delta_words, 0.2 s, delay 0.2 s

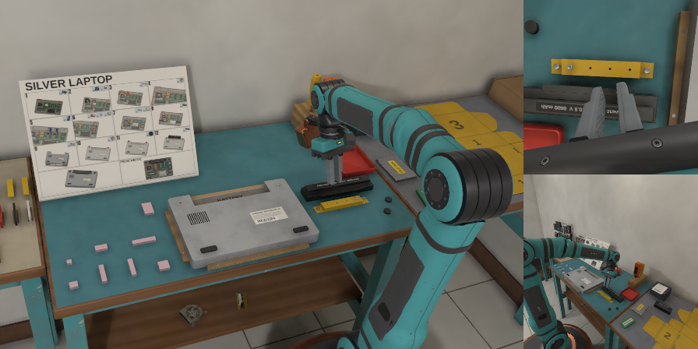R 294 917 1181, 19 94 -27, -80 -1 -60, 16. Camera 994, 7 62 79, 99 -11 0

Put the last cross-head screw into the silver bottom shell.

R right 74 down 26 near 4 tipaway 0
